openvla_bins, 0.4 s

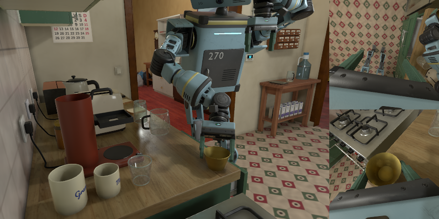R 170 153 702, -19 83 -53, -97 -6 24, 84. L 399 -256 899, 3 95 30, -95 12 -29, 110. Camera 1215, -3 -95 -30

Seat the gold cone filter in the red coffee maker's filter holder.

111 93 127 129 148 134 185 128 128 128 128 128 128 255
